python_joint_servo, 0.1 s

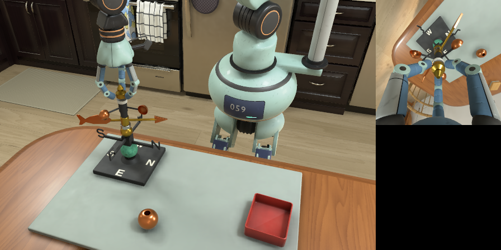R joints 36 20 98 6 55 -59, 397 -284 269, 1 0 -100, 94 34 1, 31, tips 0 -24 147, 20 12 146, -21 12 146. Torso joints 275. Base. Camera 1069 143 720, -76 -27 -59, -33 94 -1
arm.servo_j([0.623, 0.355, 1.711, 0.102, 0.962, -1.026])
arm.gripper.move(0.031)
arm.move_thumb(0.000, -0.024, 0.147)
arm.move_index(0.020, 0.012, 0.146)
arm.move_middle(-0.021, 0.012, 0.146)
torso.move(0.275)
base.move(0.000, 0.000, 0.000)

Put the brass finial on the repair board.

arm.servo_j([0.621, 0.354, 1.713, 0.101, 0.960, -0.714])
arm.move_thumb(0.000, -0.023, 0.147)
